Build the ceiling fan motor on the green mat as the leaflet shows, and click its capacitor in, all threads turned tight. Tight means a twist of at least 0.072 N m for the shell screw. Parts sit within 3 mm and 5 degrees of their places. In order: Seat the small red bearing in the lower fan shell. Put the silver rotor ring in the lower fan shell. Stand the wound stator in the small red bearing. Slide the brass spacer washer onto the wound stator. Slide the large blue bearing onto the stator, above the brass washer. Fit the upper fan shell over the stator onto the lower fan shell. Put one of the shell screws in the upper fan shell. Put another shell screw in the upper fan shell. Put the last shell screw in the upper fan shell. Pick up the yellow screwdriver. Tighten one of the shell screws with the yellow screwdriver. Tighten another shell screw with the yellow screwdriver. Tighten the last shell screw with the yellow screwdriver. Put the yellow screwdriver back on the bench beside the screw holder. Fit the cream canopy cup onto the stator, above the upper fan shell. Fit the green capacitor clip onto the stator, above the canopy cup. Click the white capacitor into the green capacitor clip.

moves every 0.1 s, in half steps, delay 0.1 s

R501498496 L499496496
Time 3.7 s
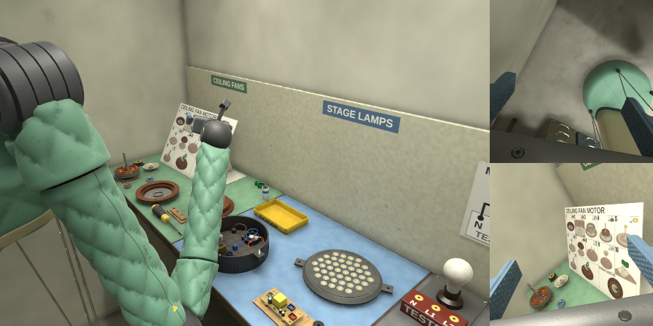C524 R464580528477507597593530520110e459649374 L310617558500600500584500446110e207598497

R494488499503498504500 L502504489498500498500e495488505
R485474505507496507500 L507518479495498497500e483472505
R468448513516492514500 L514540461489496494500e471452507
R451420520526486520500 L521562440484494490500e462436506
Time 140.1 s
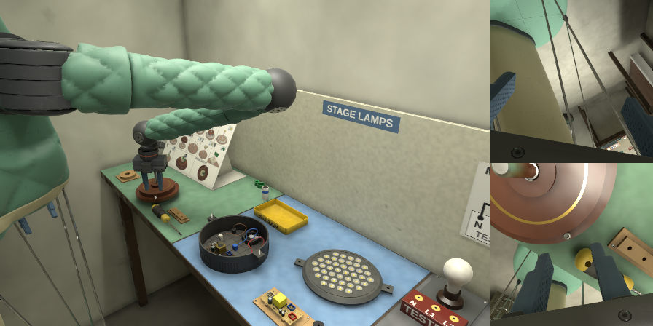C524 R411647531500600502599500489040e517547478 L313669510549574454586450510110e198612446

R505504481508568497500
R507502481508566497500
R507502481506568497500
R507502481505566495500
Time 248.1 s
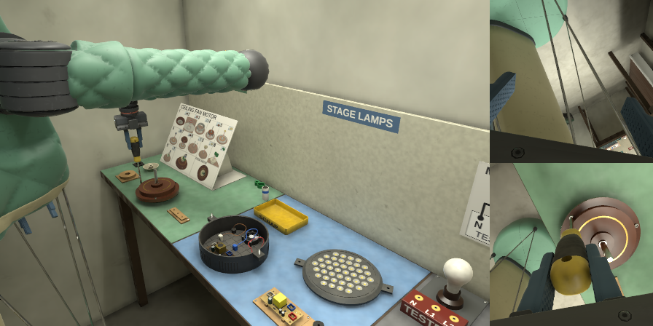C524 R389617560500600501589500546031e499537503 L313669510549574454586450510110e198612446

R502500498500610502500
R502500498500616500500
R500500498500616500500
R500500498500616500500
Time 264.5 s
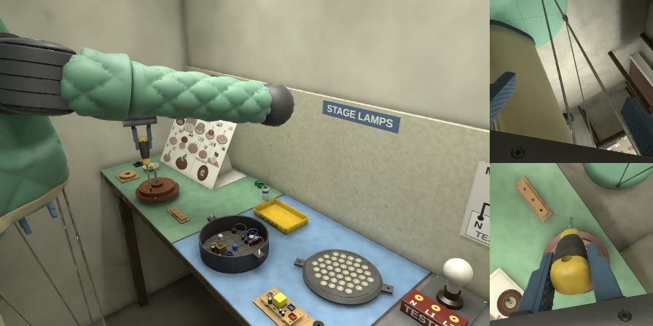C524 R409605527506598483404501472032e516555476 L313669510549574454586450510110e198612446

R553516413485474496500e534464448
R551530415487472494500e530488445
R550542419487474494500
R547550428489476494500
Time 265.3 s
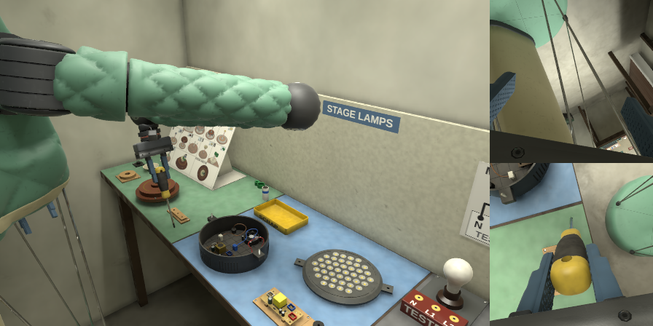C524 R430621495522593471420500440032e527551454 L313669509549574454586450510110e198612446

R503520493
R500508498
hold
hold
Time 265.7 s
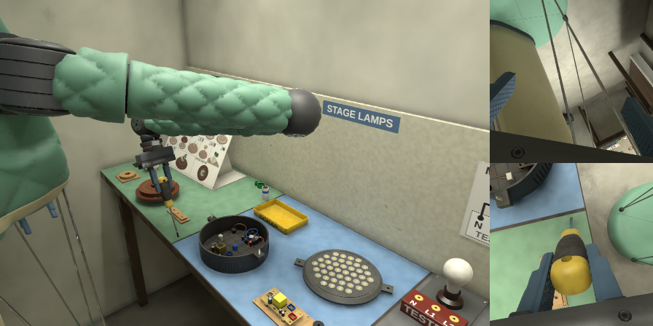C524 R431627493523593471421500438032e528554452 L313669509549574454586450510110e198612446

R479516524
R461536549
R453548558e460534577
R458550553
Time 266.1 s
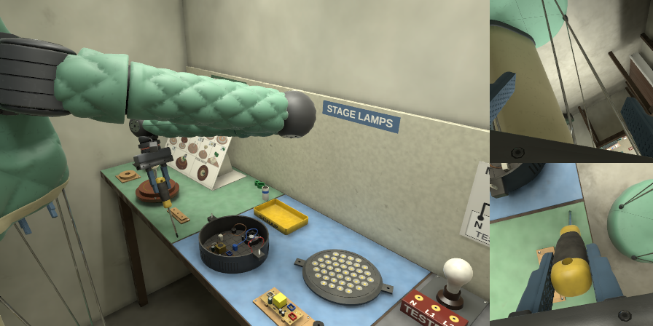C524 R427631498523593470421500438032e524557458 L313669509549574454586450510110e198612446

R463552545
R469554535
R474556528
R479556524
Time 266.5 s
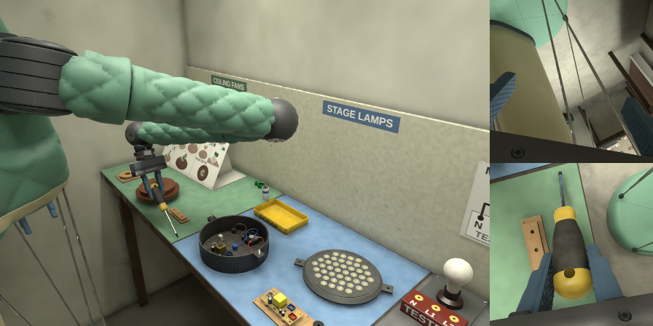C524 R419642509523592470421500438032e516564470 L313669510549574454586450510110e198612446

R483556521
R486552516
R491548509
R493542507e485518510
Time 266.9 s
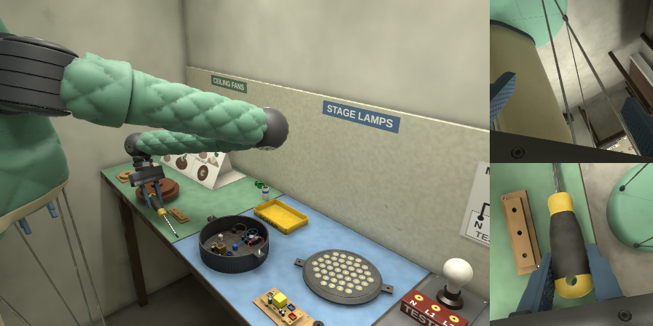C524 R415654513523593470421500438032e511572474 L313669509549574454586450510110e198612446

R494536503
R498526502
R500518500
R500510500
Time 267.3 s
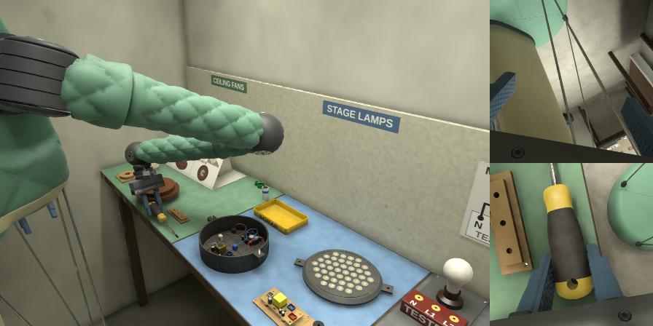C524 R414662515523593470421500438032e508575476 L313669510549574454586450510110e198612446

R500504498
hold
hold
hold
R500498498500500500511
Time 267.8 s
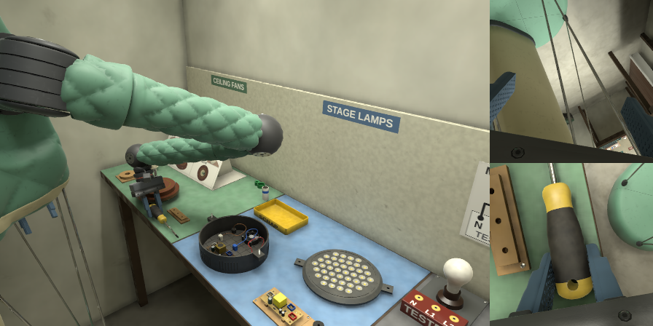C524 R414664515523593470421500438032e508576476 L313669509549574454586450510110e198612446

hold
hold
hold
R502494498
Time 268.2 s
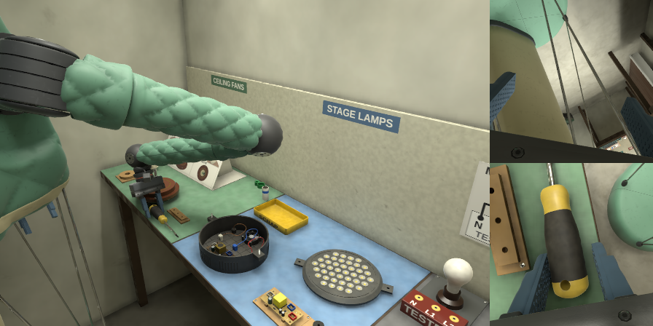C524 R414664515523593470421500438043e508576476 L313669510549574454586450510110e198612446

R502488498
R502474498
R500458498502500500503
R500448498
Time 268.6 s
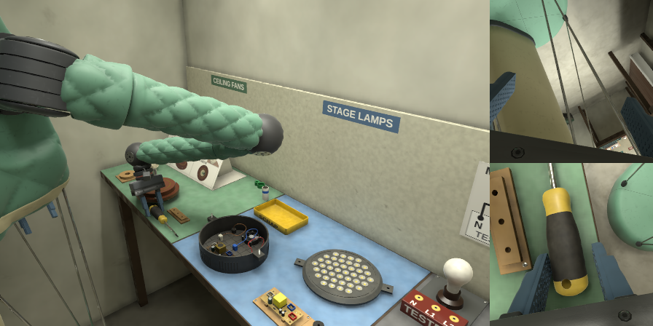C524 R414661515523593470422500438043e508575476 L313669509549574454586450510110e198612446

R501446496
R501456496
R502468498
R502482498
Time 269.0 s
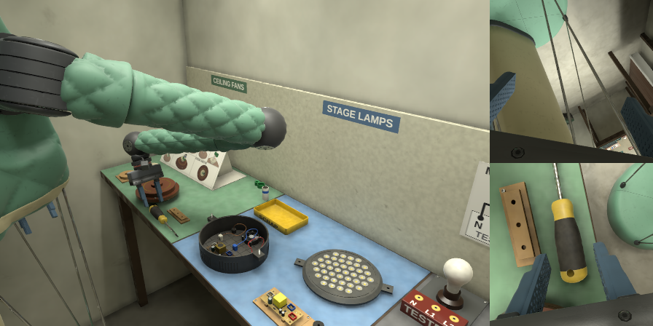C524 R414651515523593471422501438046e510571476 L313669509549574454586450510110e198612446

R502492498
hold
hold
R499498496
R500492498500498500540e499490508
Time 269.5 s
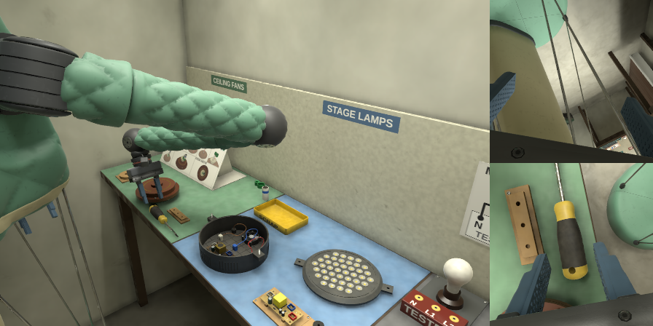C524 R414649515524593471421501438046e511570476 L313669510549574454586450510110e198612446

R499478504500494500540
R496456515500488502540
R496430523500482502525
R493414533500474500500
